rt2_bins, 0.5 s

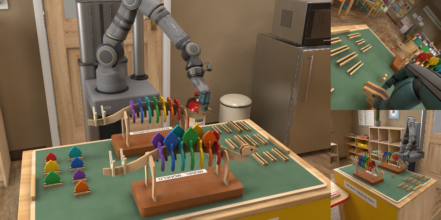R 424 279 139, 2 0 -100, 100 -3 2, 10, tips 12 24 104, 13 56 105, 5 38 54. Base. Camera 1560 -263 653, -87 30 -39, 32 95 0

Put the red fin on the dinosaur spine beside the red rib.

0 133 119 153 128 128 128 233 129 132 128 128 125 128 128 127 134 128 128 128
